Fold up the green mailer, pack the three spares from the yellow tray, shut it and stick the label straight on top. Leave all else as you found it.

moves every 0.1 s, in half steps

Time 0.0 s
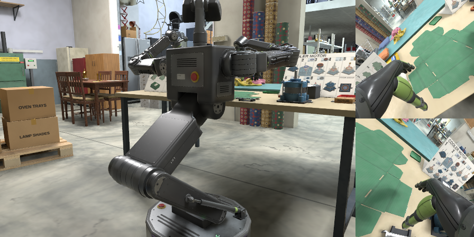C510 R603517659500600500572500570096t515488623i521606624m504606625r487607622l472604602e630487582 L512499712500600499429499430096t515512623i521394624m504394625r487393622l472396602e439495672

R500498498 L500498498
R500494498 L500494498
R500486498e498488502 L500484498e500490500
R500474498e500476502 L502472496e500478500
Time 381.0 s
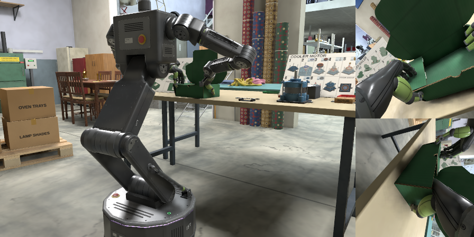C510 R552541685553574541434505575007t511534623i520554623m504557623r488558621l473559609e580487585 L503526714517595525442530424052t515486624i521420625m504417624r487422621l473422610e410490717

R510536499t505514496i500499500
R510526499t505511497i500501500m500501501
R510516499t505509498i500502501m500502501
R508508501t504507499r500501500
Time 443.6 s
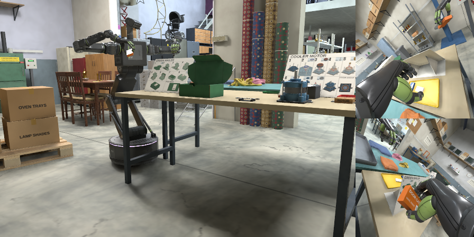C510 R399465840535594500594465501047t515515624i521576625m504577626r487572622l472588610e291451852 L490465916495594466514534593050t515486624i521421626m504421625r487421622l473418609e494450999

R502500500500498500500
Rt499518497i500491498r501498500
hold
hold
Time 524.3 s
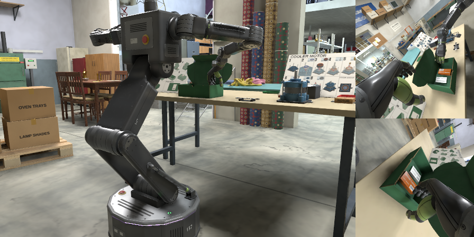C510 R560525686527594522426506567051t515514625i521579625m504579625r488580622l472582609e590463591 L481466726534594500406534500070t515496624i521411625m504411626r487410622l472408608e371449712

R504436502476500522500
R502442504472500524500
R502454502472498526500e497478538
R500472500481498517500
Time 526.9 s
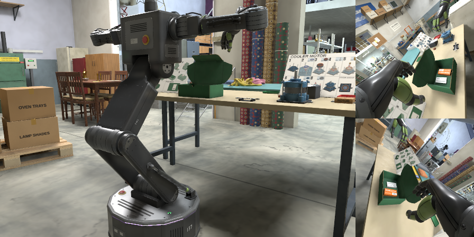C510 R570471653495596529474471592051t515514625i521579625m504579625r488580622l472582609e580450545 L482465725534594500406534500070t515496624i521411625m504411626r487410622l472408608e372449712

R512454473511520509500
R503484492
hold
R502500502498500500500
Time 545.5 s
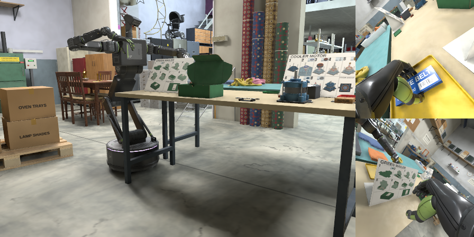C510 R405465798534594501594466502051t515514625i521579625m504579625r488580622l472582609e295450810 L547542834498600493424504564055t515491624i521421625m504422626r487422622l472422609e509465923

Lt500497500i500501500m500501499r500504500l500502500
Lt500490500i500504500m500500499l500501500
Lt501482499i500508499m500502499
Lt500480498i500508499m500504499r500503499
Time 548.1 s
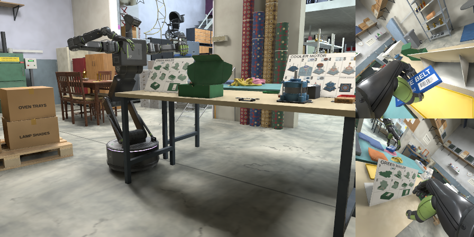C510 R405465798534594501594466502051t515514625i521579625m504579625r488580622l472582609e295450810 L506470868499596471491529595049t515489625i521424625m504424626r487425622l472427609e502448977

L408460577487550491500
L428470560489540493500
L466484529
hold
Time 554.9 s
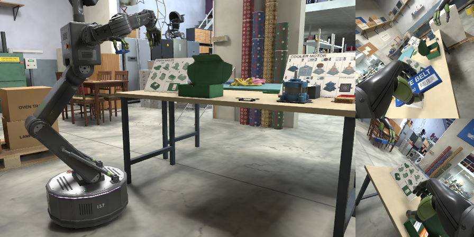C510 R463465688504594534510466593051t515514625i521579625m504579625r488580622l472582609e434450583 L396465787533594491410534526049t515489625i520424625m505424626r487425622l472427609e286450807

B512430520
B512430520
B513431520
B513432519
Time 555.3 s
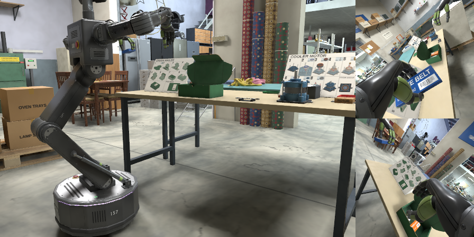C510 R485465673502594534505466594051t515514625i521579625m504579625r488580622l472582609e462450567 L412465768533594493408534520049t515489625i520424625m505424626r487425622l472427609e300450780

B512433519
B512434519
B512436518
B512438518
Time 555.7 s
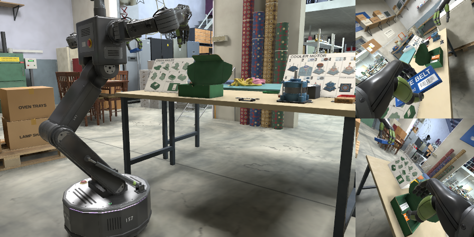C510 R506465660500594534499466594051t515514625i521579625m504579625r488580622l472582609e489450553 L428465751534594495407534515049t515489625i520424625m505424626r487425622l472427609e315450757

B511440517
B510442517
B510444516
B510447515
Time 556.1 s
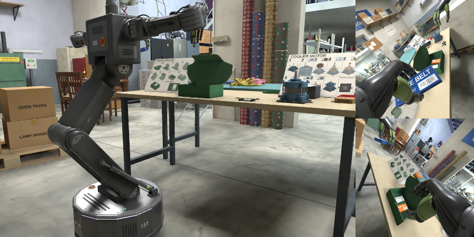C510 R525465650498594534495466594051t515514625i521579625m504579625r488580622l472582609e514450541 L442465736534594496407534510049t515489625i520424625m505424626r487425622l472427609e330450736

B509449514
B508452514
B508455513
B508459512
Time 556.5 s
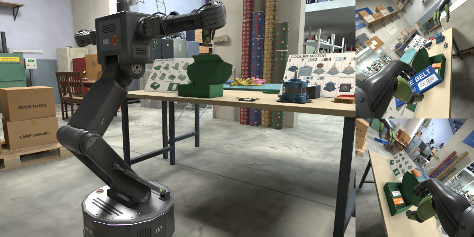C510 R541465642496594534491466594051t515514625i521579625m504579625r488580622l472582609e535450533 L455465725534594498406534506049t515489625i520424625m505424626r487425622l472427609e343450720

B507463511
B506466510
B505469509
B504473508
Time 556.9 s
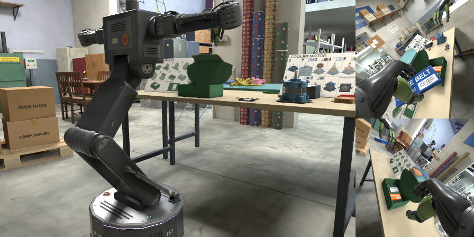C510 R552466637495594534488466593051t515514625i521579625m504579625r488580622l472582609e551450528 L464465718534594499406534504049t515489625i520424625m505424626r487425622l472427609e353450709

B504477506
B503481505
B503485504
B502489503
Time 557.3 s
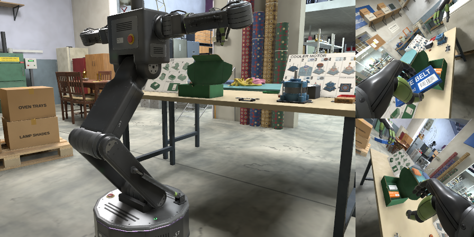C510 R559465634495594534487466593051t515514625i521579625m504579625r488580622l472582609e559450525 L469465714534594499406534502049t515489625i520424625m505424626r487425622l472427609e358450702

B501493502
hold
hold
hold
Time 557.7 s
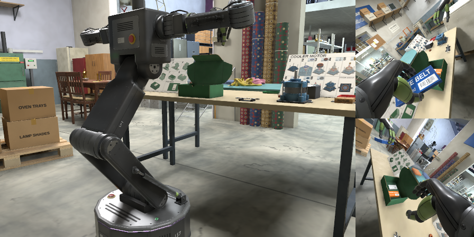C510 R559465634495594534486466593051t515514625i521579625m504579625r488580622l472582609e561450524 L469465713534594499406534502049t515489625i520424625m505424626r487425622l472427609e360450701

hold
Lt500481497i501508499m499506499r500503500
hold
hold
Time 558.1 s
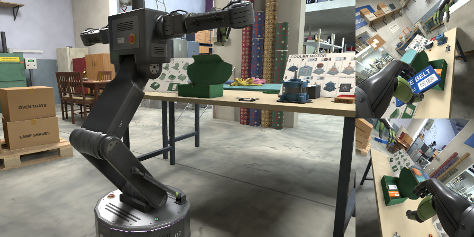C510 R559465634495594534486466593051t515514625i521579625m504579625r488580622l472582609e561450524 L469465713534594499406534502049t515489624i521424625m504424626r487425622l472427609e360450701

hold
L542530493496484504500
L585560485493468511500
L603572480491464513500
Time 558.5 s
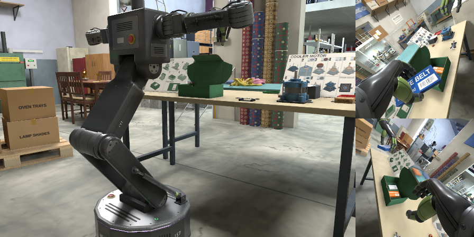C510 R559465634495594534486466593051t515514625i521579625m504579625r488580622l472582609e561450524 L480474712529596500405529487049t515489624i521424625m504424626r487425622l472427609e366449707

L605572482493464511500
L603572482493464511500
L601572482493462511500
L601572482493462509500e648512541
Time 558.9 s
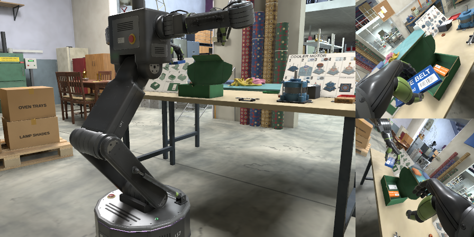C510 R559465634495594534486466593051t515514625i521579625m504579625r488580622l472582609e561450524 L503490708521598501411519460049t515489624i521424625m504424626r487425622l472427609e393449720

L603570484493462509500e656514524
L601570484495462510500
L601572482495462510500
L601572484493462511500
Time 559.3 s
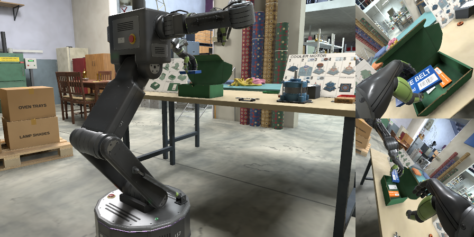C510 R559466634495594534486466593051t515514625i521579625m504579625r488580622l472582609e561450524 L525506705512599500424509435049t515489624i521424625m504424626r487424622l472427609e426454723

L595574487493464511500
L574582496496474506500e601544462
L551590506498484502500e564544469
L525584510500492500500
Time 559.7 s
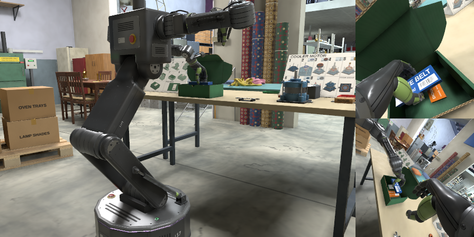C510 R560466634495594534486466593051t515514625i521579625m504579625r488580622l472582609e561450524 L540525704507600498436503423049t515489624i521424625m504424626r487424622l472427609e447463716

L506570506
L498552502
L498534500
L500516498
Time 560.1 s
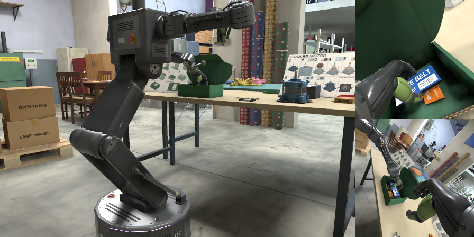C510 R559465634495594534486466593051t515514625i521579625m504579625r488580622l472582609e561450524 L540536705508600498436504423049t515489624i521424625m504424626r487424622l472427609e449470714

L498504500
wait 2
Lt500486499i499506499m501505499
Lt500495500i500502500m500502500r500501500
Lt500501500i500499500m500499500r500499500l500499500
Lt500503500i501497500m500497500r500496500l500496500
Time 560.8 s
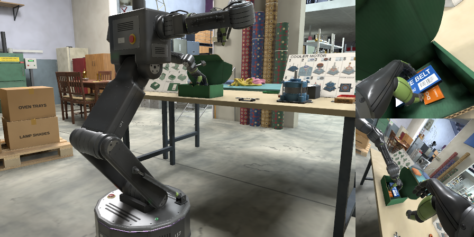C510 R559466634495594534486466593051t515514625i521579625m504579625r488580622l472582609e561450524 L540536705508600499436504423052t515490624i521423626m504424626r487424622l472427609e449471714

Lt500504500i500495500m500495500r500494500l500494500
Lt500511499i500486499m500485499r500485499l500483499
Lt500507500i500488500m500487499l501486499
Lt500503500i500493500m500492499
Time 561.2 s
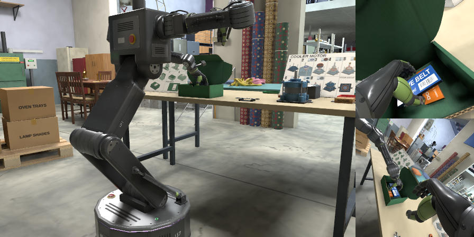C510 R559466634495594534486466593051t515514625i521579625m504579625r488580622l472582609e561450524 L540536705508600499436504423070t515498624i521413625m504413626r487413622l472414609e449471714

Lt500498500r501498500
Lt500498500l500499500
L498496498
L496482498l499498500
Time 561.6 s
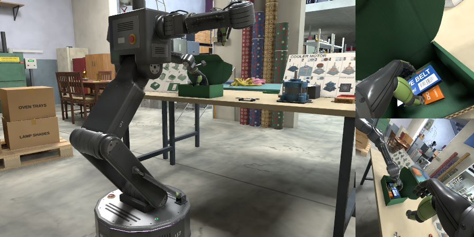C510 R559466634495594534486466593051t515514625i521579625m504579625r488580622l472582609e561450524 L540536705508600498436504423073t515497624i521409625m504409625r488408622l473409608e449471714

L492466501498504500500
L480454504492514499500e471468520
L464448505484524499500m500501500
L449440510478532498500l500498499
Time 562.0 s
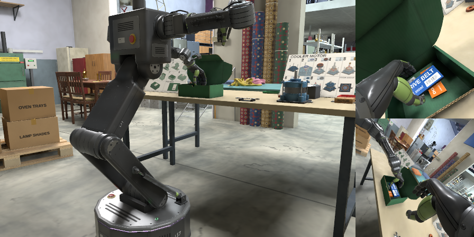C510 R559466634495594534486466593051t515514625i521579625m504579625r488580622l472582609e561450524 L535526705507599490427498432073t515497624i521409625m504409625r488408622l472409609e442465718

L445440510476536498500
L464460505484526497500
L488482501
hold
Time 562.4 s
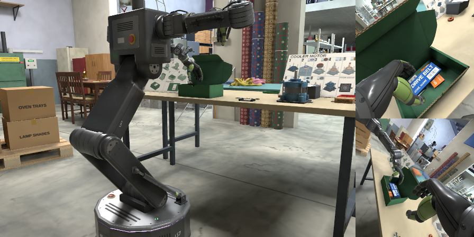C510 R559465634495594534486466593051t515514625i521579625m504579625r488580622l472582609e561450524 L529519706507598479417494444073t515497624i521409625m504409625r488408622l473410609e430461722

hold
hold
hold
L494500500
